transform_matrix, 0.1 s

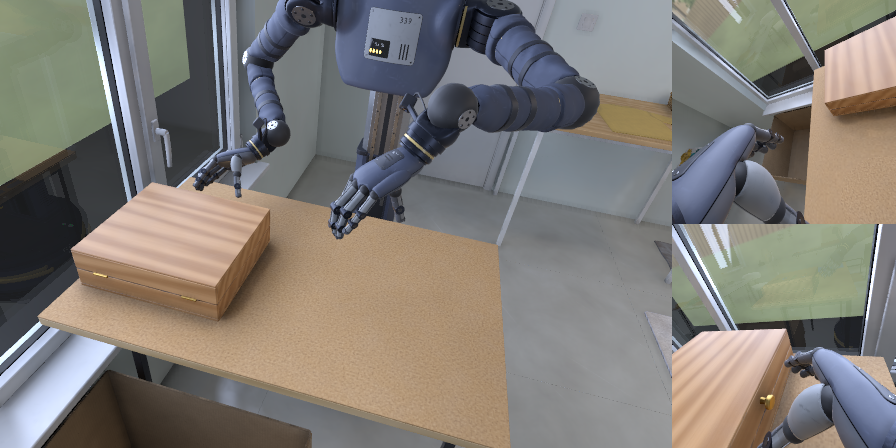R 328 -371 918, 76 0 -65, 0 -100 0, 96, tips 15 -12 123, 21 107 124, 4 106 125, -13 106 122, -28 104 102. L 635 70 1138, 3 2 -100, -55 83 0, 96, tips 14 13 123, 21 -106 124, 4 -106 125, -12 -107 122, -27 -102 104. Base. Camera 1262 139 1569, -80 -16 -58, -26 96 9
right matrix: 0.646 0.003 0.763 0.328 0.001 -1.000 0.003 -0.371 0.763 -0.001 -0.646 0.918; gripper: 0.096; thumb: 0.015 -0.012 0.123; index: 0.021 0.107 0.124; middle: 0.004 0.106 0.125; ring: -0.013 0.106 0.122; little: -0.028 0.104 0.102
left matrix: -0.832 -0.554 0.027 0.635 -0.554 0.832 0.018 0.070 -0.032 0.000 -0.999 1.138; gripper: 0.096; thumb: 0.014 0.013 0.123; index: 0.021 -0.106 0.124; middle: 0.004 -0.106 0.125; ring: -0.012 -0.107 0.122; little: -0.027 -0.102 0.104
base: 0.000 0.000 0.000

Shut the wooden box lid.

right matrix: 0.659 0.003 0.752 0.308 0.002 -1.000 0.002 -0.372 0.752 0.000 -0.659 0.927; thumb: 0.015 -0.013 0.122; index: 0.022 0.106 0.124; middle: 0.004 0.107 0.126; ring: -0.012 0.107 0.122
left index: 0.022 -0.106 0.124; middle: 0.004 -0.107 0.125; little: -0.028 -0.105 0.102
